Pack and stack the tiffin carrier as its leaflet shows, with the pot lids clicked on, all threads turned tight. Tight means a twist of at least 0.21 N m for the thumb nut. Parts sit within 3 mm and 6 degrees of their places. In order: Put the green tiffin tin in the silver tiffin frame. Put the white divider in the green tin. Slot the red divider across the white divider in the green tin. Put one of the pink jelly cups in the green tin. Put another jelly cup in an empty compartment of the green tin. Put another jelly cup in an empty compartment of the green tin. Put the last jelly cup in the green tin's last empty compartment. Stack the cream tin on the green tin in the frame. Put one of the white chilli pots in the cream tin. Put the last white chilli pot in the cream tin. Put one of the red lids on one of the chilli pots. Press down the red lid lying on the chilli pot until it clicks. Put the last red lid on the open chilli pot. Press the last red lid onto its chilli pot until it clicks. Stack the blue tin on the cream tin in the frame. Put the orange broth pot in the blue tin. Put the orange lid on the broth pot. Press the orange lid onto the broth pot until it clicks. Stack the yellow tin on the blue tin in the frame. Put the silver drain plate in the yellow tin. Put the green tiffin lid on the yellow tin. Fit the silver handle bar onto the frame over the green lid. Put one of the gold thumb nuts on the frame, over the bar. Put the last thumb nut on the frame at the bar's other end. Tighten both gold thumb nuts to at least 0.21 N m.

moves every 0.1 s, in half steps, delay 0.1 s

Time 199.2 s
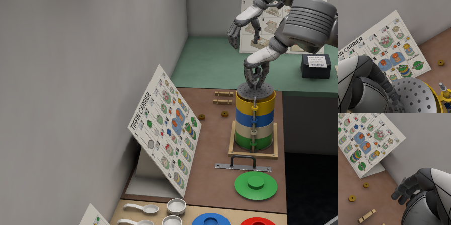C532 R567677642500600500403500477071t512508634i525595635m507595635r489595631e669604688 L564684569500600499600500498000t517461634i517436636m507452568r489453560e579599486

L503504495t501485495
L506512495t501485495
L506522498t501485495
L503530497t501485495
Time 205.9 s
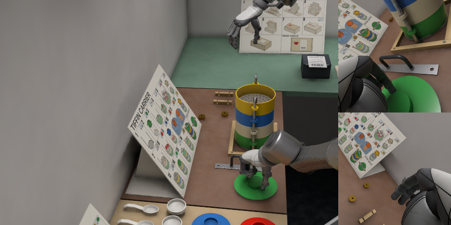C532 R567677641500600500403500477071t512508634i525595635m507595635r489595631e668604688 L555736506500600501555501416032t513484634i516419635m507453580r489457571e600637418

Lt500501500i500501500
Lt500496500i501504500m500500499r500500499
Lt500491500i501508499m500500497r500500497
Lt500489499i501511498m500500496
Lt500490499r500500497
L503484500t501488498i501513498m500500497r500500497
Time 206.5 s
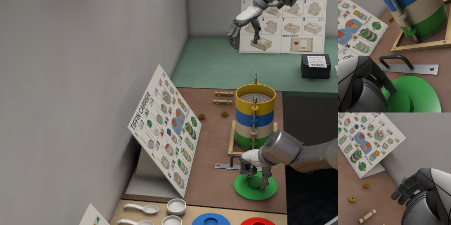C532 R567677641500600500403500477071t512508634i525595635m507595635r489595631e668604688 L555736506500600501555501416030t513483634i516420635m507453576r489457568e600637418

L503464500t501488498i501512498m500500497r500500497
L500440503t501488498m500500497r500500497
L498418507t501488499m500500497r500499497
L499402514500496500500t501488499m500500497r500499497
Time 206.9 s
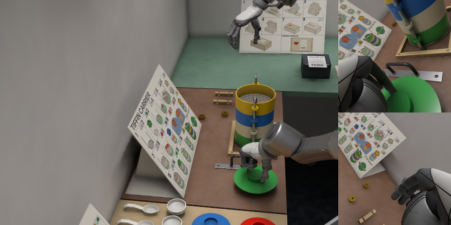C532 R567677641500600500403500477071t512508634i525595635m507595635r489595631e669604688 L555727506500600501555501416030t513483634i516420635m507453573r489456565e601631418

L498394520499492498500t501488499m500500497r500499497e507414518
L500392528499484498500t501488498m500500497e505420522
L501390533500478500500t501488498m500499497r500499498
L505394540500472500500t501488498
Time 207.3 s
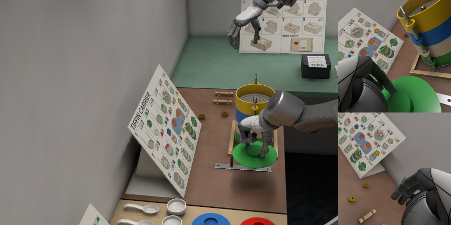C532 R567677641500600500403500477071t512508634i525595635m507595635r489595631e668604688 L554702512500600501564501423030t513483634i516420635m507453569r489455561e604612420

L507398546499468498500t500488499m500499499r500498499
L512402555497466500500t500488499m500499499
L514408564498466501500t500488499e478446552
L517416574500464500500t500488498e469442569
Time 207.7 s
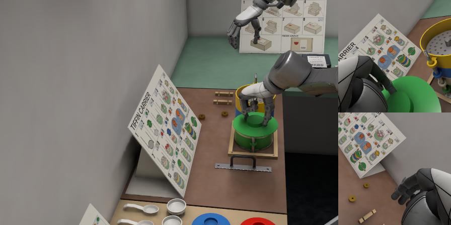C532 R567677641500600500403500477071t512508634i525595635m507595635r489595631e668604688 L556681523500600501581500441031t513483634i516420635m507452568r489453560e603601427

L519424580500464500500t500488498e465440586
L522438590498464501500t500488498
L523450597498464501500t500488498
L523468603500464500500t500488498e460450634
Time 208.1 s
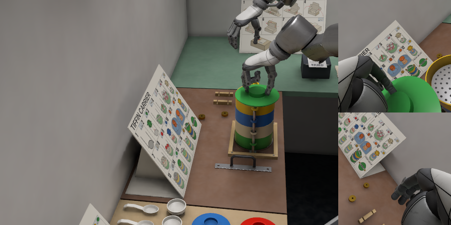C532 R567677641500600500403500477071t512508634i525595635m507595635r489595631e668604688 L560668542500600501594500465031t513483634i516420635m507451567r489453560e595589447

L521486604500466500500t500488499e465460643
L516508598498470501500t500488499e465482637
L509530586500474500500t500488499e468504628
L504552561501478502500t500488498
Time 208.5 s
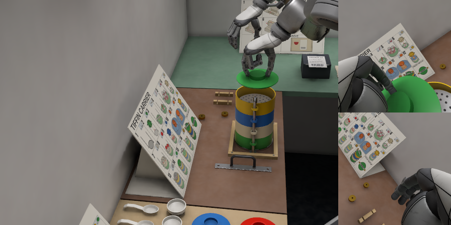C532 R567677642500600500403500477071t512508634i525595635m507595635r489595631e668604688 L563669563500600500599500488031t513483634i516420635m507451567r489453560e588584476

L502562537501482502500t500488498
L500558516501488502500t500488498
L500544503501494502500t500488498
L503522497t500488498
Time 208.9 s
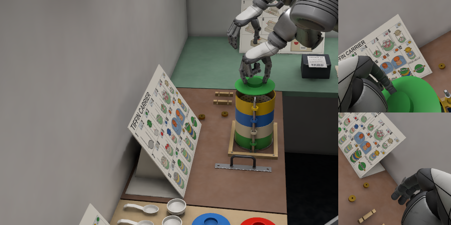C532 R567677641500600500403500477071t512508634i525595635m507595635r489595631e668604688 L563681569500600500600500498031t513483634i516420635m507451567r489453560e583591487

L503506497500500500500t500488499
L503498497t500488499
Lt500488499
Lt500488498
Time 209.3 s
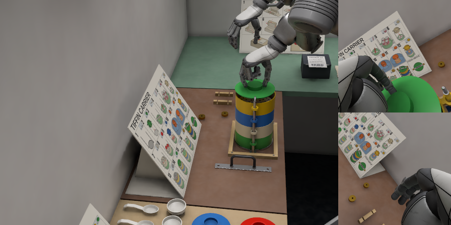C532 R567677642500600500403500477071t512508634i525595635m507595635r489595631e669604688 L563682569500600500600500498031t513483634i516420635m507451567r489453560e583591488

Lt500488498
L502498496t500488498
L501498494t500488498
Lt500488498
Lt500488499
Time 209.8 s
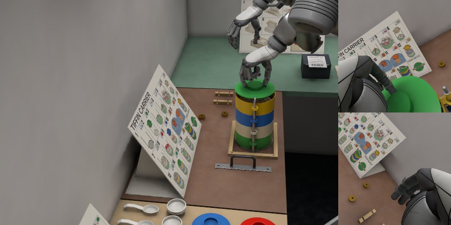C532 R567677642500600500403500477071t512508634i525595635m507595635r489595631e669604688 L563682568500600500600500498031t513483634i516420635m507451567r489453560e583591487

L503498497t500488499
Lt500488499
Lt500488498
L504502499t500488498
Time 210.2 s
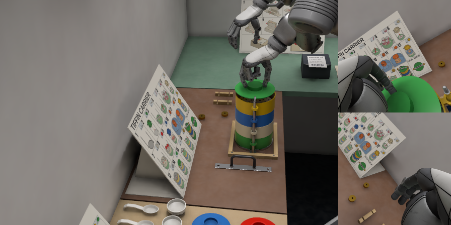C532 R567677642500600500403500477071t512508634i525595635m507595635r489595631e669604688 L563683568500600500600500498031t513483634i516420635m507451567r489453560e583591487

L506506498t500488498
L506506498t500488498
L506506498t500488498
L503510497t500488499e498504507
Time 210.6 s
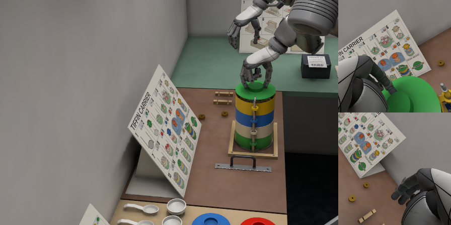C532 R567677642500600500403500477071t512508634i525595635m507595635r489595631e669604688 L564684568500600500600500498031t513483634i516420635m507451567r489453560e582592488

L502512499t500488499
L502510499t500488499
L503508497t500488498
Lt500488498
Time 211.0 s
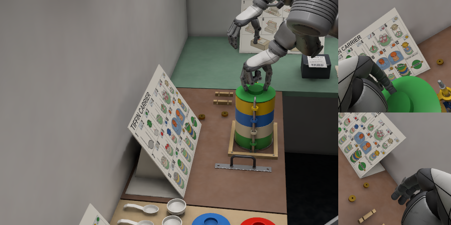C532 R567677642500600500403500477071t512508634i525595635m507595635r489595631e669604688 L564687569500600500600500498031t513483634i516420635m507451567r489453560e582593489

Lt500488498
Lt500488498
Lt500488498
Lt500494499i501506499
L500500497t500500501i500501500
Lt500501500i500499500
hold
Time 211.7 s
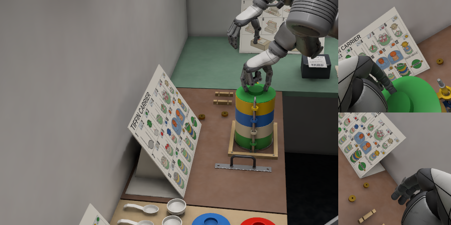C532 R567677642500600500403500477071t512508634i525595635m507595635r489595631e669604688 L564687569500600500600500498033t513484634i516420635m507451567r489453560e582594489

L503494497t500500499i500499500
L503488497t500501500i500499500
L503480497t499505500i500494500m500500501
L503478497i500492500m500501506r500502505
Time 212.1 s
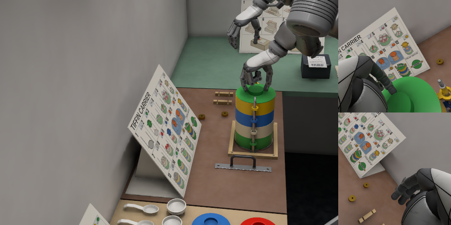C532 R567677642500600500403500477071t512508634i525595635m507595635r489595631e669604688 L564686569500600500600500498034t513485634i516418635m507451567r489453560e582593489

L500482497t500502500i500494500
L500490497t500499500m500500506r500501506
Lm500500506r500501506
Lm500500506r500501505
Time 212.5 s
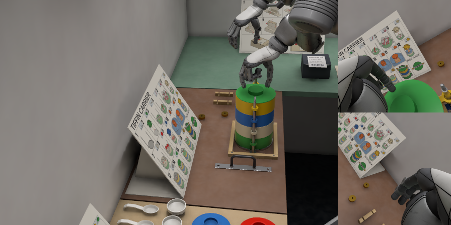C532 R567677642500600500403500477071t512508634i525595635m507595635r489595631e669604688 L564683569500600500600500498041t512489634i516411635m507452573r489455565e583591488

Lm500501505r500501504
Le491518495
Le475550482
Le464574475
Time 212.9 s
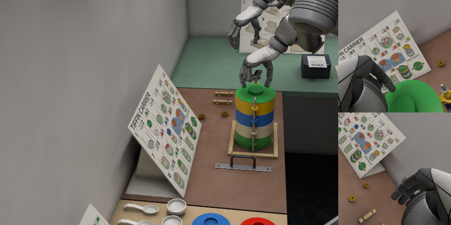C532 R567677642500600500403500477071t512508634i525595635m507595635r489595631e669604688 L564683569500600500600500498039t512488634i516411635m507453580r489456571e581595486

Le464586475
Le468590480
Le472592484
Le475592489
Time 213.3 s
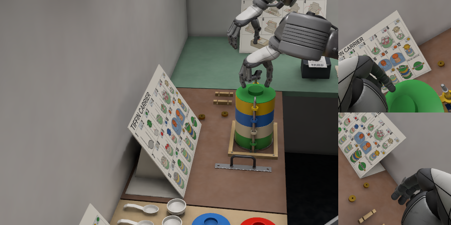C532 R567677641500600500403500477071t512508634i525595635m507595635r489595631e669604688 L564683568500600500600500498039t512488634i516411635m507453580r489456571e574613481

Le485570497
hold
hold
hold
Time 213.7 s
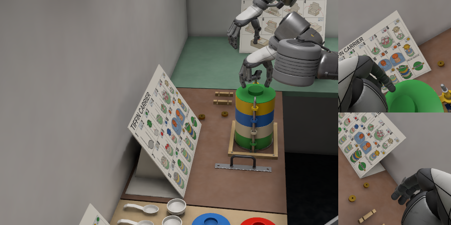C532 R567677642500600500403500477071t512508634i525595635m507595635r489595631e669604688 L564683568500600500600500498039t512488634i516411635m507453580r489456571e572622480

L499490483500508500500t500499500i500503500
L493480467500518500500t501496500i500506500
L490470454502526499500t501492500i500509500
L488464448503532500500t502491500i500511500
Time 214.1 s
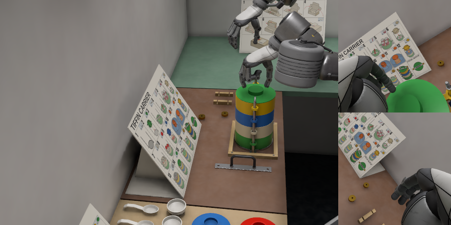C532 R567677642500600500403500477071t512508634i525595635m507595635r489595631e669604688 L563680564500600500599500489035t513486634i516415635m507453580r489456571e574620471

L488466448501536502500t501492500i500511500
L487474449500538500500t501493500i500505500
L488486450500538500500t501493500i500505500
L485498450500536500500t499501500
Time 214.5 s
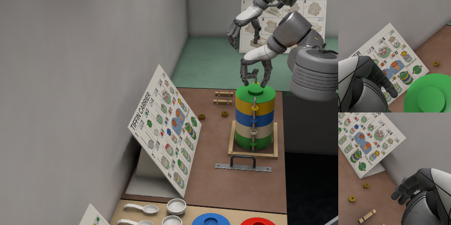C532 R567677641500600500403500477071t512508634i525595635m507595635r489595631e669604688 L560674554500600500593500463020t514476634i516426636m507453580r489456571e580619452

L486510455500536500500t500497499i501509498m500500499r500500499
L487520459502536499500t500499500i500502500m500500501r500501500
L488530463502536499500t501496500
L490534469500536500500m500500501r500500501e523516458
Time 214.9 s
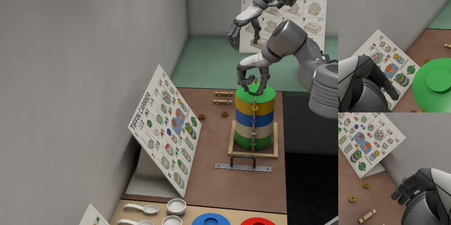C532 R567677641500600500403500477071t512508634i525595635m507595635r489595631e669604688 L556677545500600500579500439015t515473634i517431635m507453580r489457571e586623438

L491536474500536500500t500501500i499500500e519512466
L491536476502538499500t500496500i500505499m500500499r500500499e517512470
L492540478502538499500t500500501i499500500r499500500
L492540478500536500500t500499500i500501500r499500500
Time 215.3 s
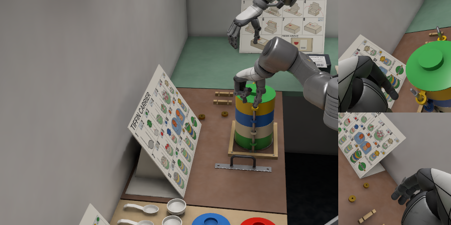C532 R567677641500600500403500477071t512508634i525595635m507595635r489595631e669604688 L554684540500600500562500422014t515472634i516430635m507453580r489457571e589625433

L493540482500536500500t500499500i500497500m500499501r500500501
L493542482500536500500t500499500
L493542482500536500500
L494542484500536500500
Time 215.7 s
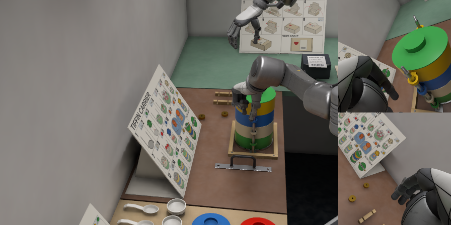C532 R567677641500600500403500477071t512508634i525595635m507595635r489595631e669604688 L552695536500600500535500406013t515470634i517429635m507453581r489457572e590627430

L494544484500536500500
L494548484500538500500
L494550484501538502500
L494552484501538502500e482530520
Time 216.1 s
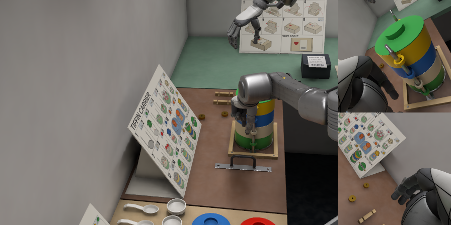C532 R567677641500600500403500477071t512508634i525595635m507595635r489595631e669604688 L550705533500600500508500400013t515470634i517429635m507452581r489457572e588632432

L496558485500536500500
L495562488500534500500
L498554491498524501500
L499540496498512501500
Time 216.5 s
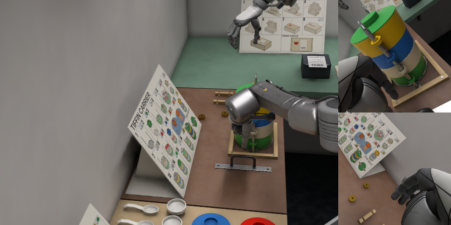C532 R567677641500600500403500477071t512508634i525595635m507595635r489595631e669604688 L549718530501600501483501401013t515470634i517429635m507452581r489457572e586640435

L502522499
L502506499500502500500
hold
hold
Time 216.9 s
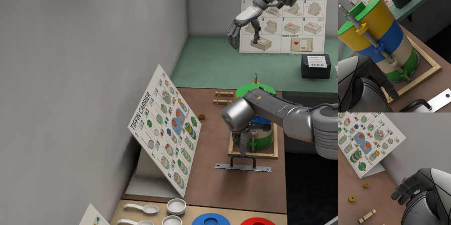C532 R567677641500600500403500477071t512508634i525595635m507595635r489595631e669604688 L549722530500600501479501402013t515470634i517429635m507452581r489457572e585642436

hold
hold
hold
L503498500
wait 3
L504512499498500501500t501496500i500502500
L504524499t501495500i500504500
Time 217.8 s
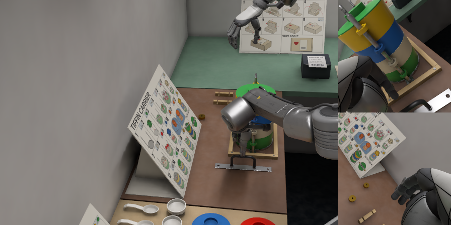C532 R567677641500600500403500477071t512508634i525595635m507595635r489595631e669604688 L549723530500600501479501402013t515470634i517429635m507452581r489457572e585643436

L504528499t501495500
L502524499t501496500i500504500
L500518500t501496500i500504500
L502512499t501496500i500504500
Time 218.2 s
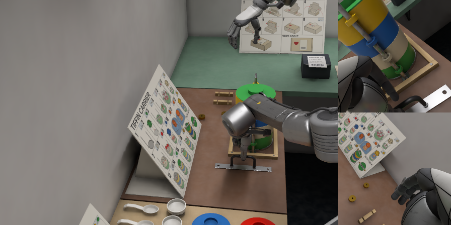C532 R567677641500600500403500477071t512508634i525595635m507595635r489595631e669604688 L549729530500600500479500402005t516464634i517433635m507452581r489457572e584646437

Lt501496500i501504500
Lt501496500i501504500
Lt501496500i501504500
Lt501495500i500504500
